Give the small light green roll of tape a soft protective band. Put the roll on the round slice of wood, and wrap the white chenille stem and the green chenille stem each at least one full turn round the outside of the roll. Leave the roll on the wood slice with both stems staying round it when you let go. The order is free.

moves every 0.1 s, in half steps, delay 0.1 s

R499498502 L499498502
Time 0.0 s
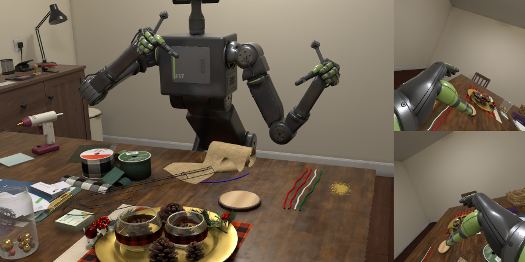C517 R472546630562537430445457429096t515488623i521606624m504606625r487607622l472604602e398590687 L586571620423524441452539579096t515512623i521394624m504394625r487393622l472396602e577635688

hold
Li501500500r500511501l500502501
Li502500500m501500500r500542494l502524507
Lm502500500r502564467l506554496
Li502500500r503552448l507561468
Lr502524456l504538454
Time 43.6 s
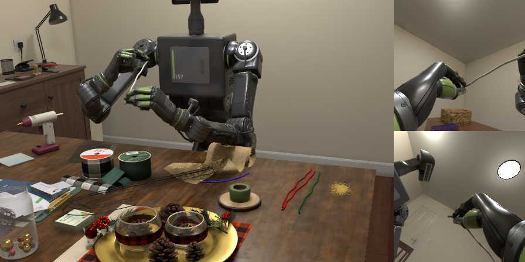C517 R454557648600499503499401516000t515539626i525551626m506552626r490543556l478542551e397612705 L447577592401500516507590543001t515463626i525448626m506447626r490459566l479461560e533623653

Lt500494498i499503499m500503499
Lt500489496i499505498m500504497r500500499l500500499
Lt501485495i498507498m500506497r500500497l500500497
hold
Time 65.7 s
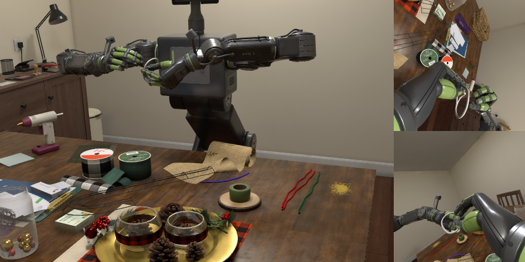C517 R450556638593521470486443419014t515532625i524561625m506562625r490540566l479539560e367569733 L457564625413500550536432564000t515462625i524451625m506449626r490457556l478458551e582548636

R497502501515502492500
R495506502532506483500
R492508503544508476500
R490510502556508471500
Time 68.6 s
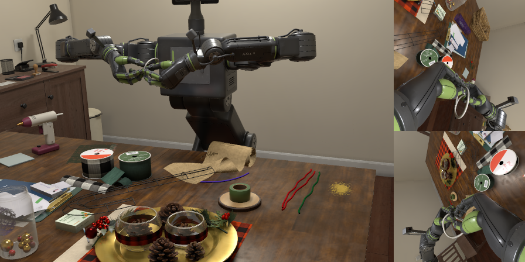C517 R452562633592497460477577441014t515532625i524561625m506561625r490540566l479539560e368556727 L457564625413500550536432564000t516462626i524451625m507450627r490459561l478460555e582548636

Lr500501501
Rt500506500i500496500m500495500
hold
Rt500506500i500496500m500495500
Rt500506500i500496500m500495500
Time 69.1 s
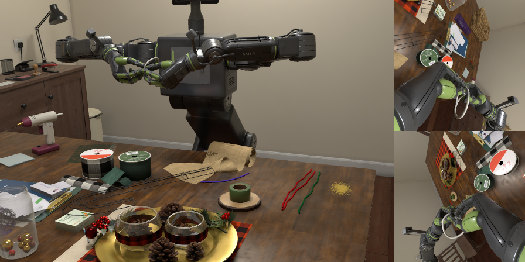C517 R452562633592497460477577441007t515536625i523558625m506558626r490540566l479539560e368556727 L457564625413500550536432564000t516462626i524451625m507450627r490459562l478460556e582548636

Rt500506500i500495500m500494500
Rt500507499i500495500m500494499
Rt500508499i500495500m500493499
Rt500503499i500494500m500492499
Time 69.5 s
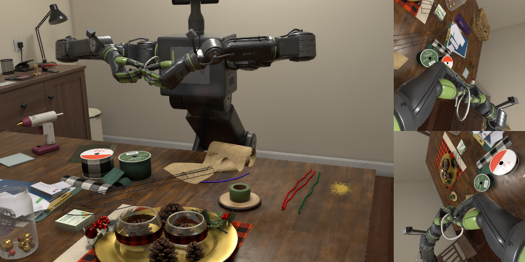C517 R452562633592497460477577441000t515539626i524553626m507555627r490540566l479539560e368556727 L457564625413500550536432564000t516462625i524451625m507450627r490459562l478460556e582549636

Ri500494499m500497499
Rt500508498i499497499m499495497r500500499 Ll501501501
Rt500513497i499498499m499494497r500500497l500501498
Rm499493497l500500497
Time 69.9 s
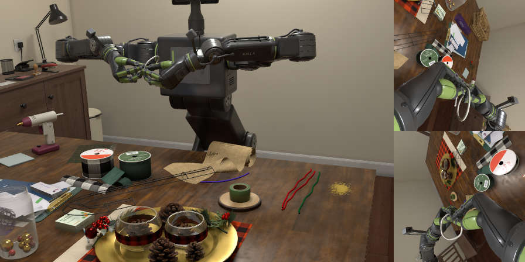C517 R452562633592497460477577441000t515539626i523547625m507553627r490540566l479539559e368556727 L457564625413500550536432564000t516462625i524451625m507450627r490459562l479460556e582549636

Rr500500497
Rr500500497l500500498
Ri500500499r500500497l501501498
Rr500501498l501501498
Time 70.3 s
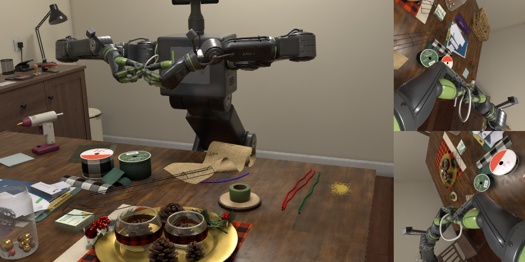C517 R452562633592497460477577441000t515539626i523547624m506553627r490540561l479539556e368556727 L457564625413500550536432564000t516462625i524451625m507450627r490460562l479461557e582549636

R499498502r500501498l500501498
R496498503
R495498504r499501499
R493498505r499501499
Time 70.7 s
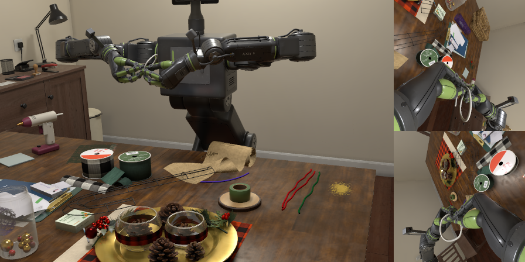C517 R451562633592497460477577441000t515539626i523546624m506553627r491541560l479540554e368556727 L457564625413500550536432564000t516462626i524451625m507450627r490460562l479461557e582548636

R492498507
R492498507
Rt501511497
hold
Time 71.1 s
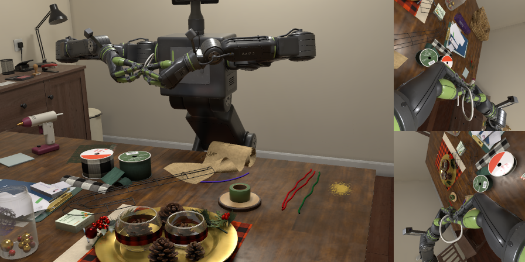C517 R449562634592497460477577441000t515540626i523547624m506554628r490541559l478541554e368557729 L457563625413500550536432564000t515463626i524451625m507450627r490460562l479461557e581548636

hold
R500500504504500497500
R499502506509500496500
R501504507513500493500
R503506508515500492500
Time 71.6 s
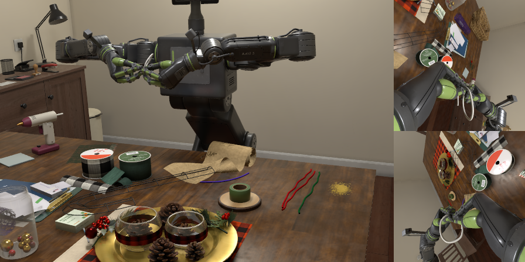C517 R450562634592496460479581445000t514540626i523547624m506554628r490541559l478541554e368557729 L457564625413500550536432564000t515463626i524451625m507450627r490460562l479461557e581548636

R502508510519500490500
R501510512520500488500
R501510512522500489500
R502508510520500488500
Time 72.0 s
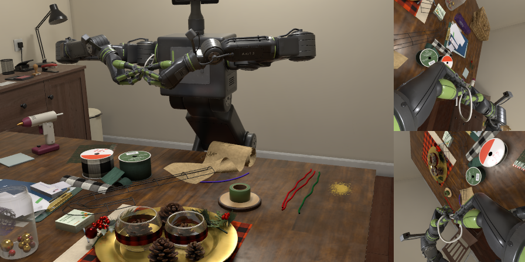C517 R450565636591495459485589456000t514541626i523547624m506550626r490541559l478541554e368558728 L457564625413500550536432564000t515463626i524451625m507450627r490460562l479461557e581548636

R503506506516498490500
R503504506513498493500
R502502505
hold
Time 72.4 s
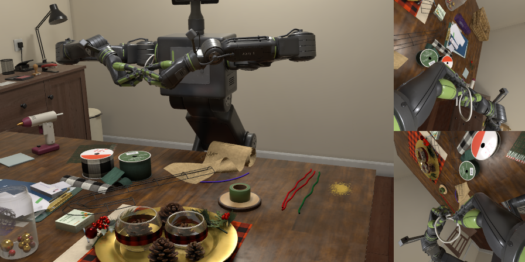C517 R450566637591494459491594466000t514541626i523547624m506550626r490541559l478541554e368559728 L457564625413500550536432564000t515463626i524451625m507450627r490460562l479461557e582548636

R502498501500500500500
hold
hold
R501498503
hold
hold
hold
hold
hold
Rt502510497
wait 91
Rt502505498i500502500m500499498r500500501l501500501
Rt501498499i501507501m500506499r500499504l500500503
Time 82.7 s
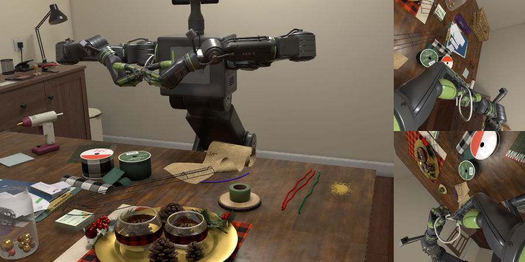C517 R450566637591494459492594467000t514541625i523548625m506550626r490541559l478541554e368559728 L457564625413500550536432564000t515463626i524451625m507450627r490460562l479461557e582548636

Rt501492499i501512501m500510499
Ri500508500m500509500l500499505
Ri500506499r500500502
Ri500505500r500500502
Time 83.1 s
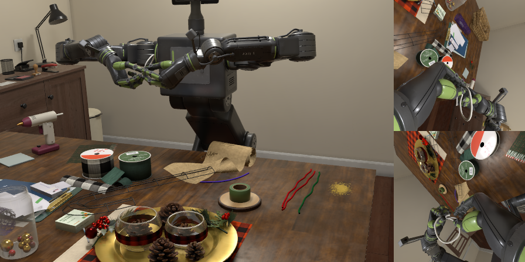C517 R450566637591494459492594467008t515535624i523556625m506560625r490540563l478540558e368559728 L457564625413500550536432564000t515463626i524451625m507450627r490460562l479461557e582548636

Rr500500502
Ri500503500r500500502
R499498502
R495498504
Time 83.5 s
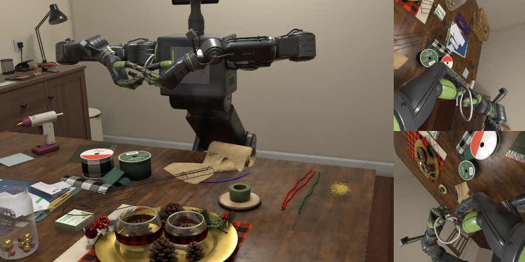C517 R450566637591494459492594467012t515534624i524560625m506560625r490540566l478539560e368559728 L457564625413500550536432564000t515463626i524451625m507450627r490460562l479461557e582548636

R487498507
R480500512
R471500517
R468500517
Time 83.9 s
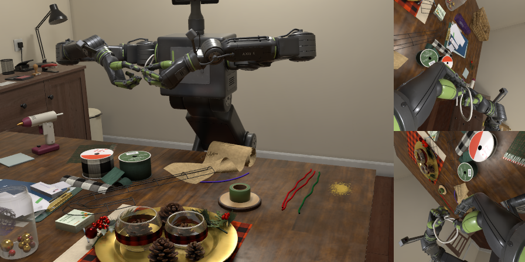C517 R447567639591494459492594467012t515533624i524561625m506560625r490540566l478539560e367560731 L457564625413500550536432564000t515463626i524451625m507450627r490460562l479461557e582548636

R469500516
R472500515
R476500512
R481500510
